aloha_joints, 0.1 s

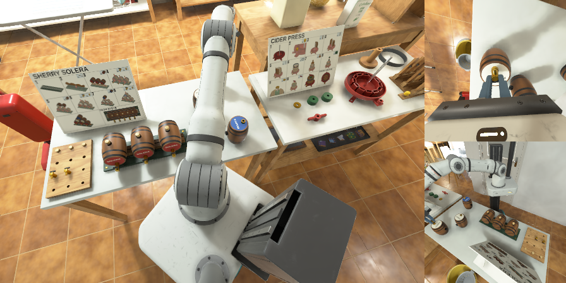R joints 62 69 45 9 74 -133, 429 -609 167, 7 19 -98, -93 37 0, 14. Torso joints 600. Base. Head -55 61. Camera -38 95 833, 28 -40 -87, -82 -57 0
[1.074, 1.198, 0.787, 0.160, 1.294, -2.317, 0.13, 0.600, 0.000, 0.000, 0.000, -0.960, 1.064]

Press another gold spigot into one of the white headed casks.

[1.075, 1.198, 0.788, 0.162, 1.294, -2.318, 0.00, 0.600, 0.000, 0.000, 0.000, -0.960, 1.064]
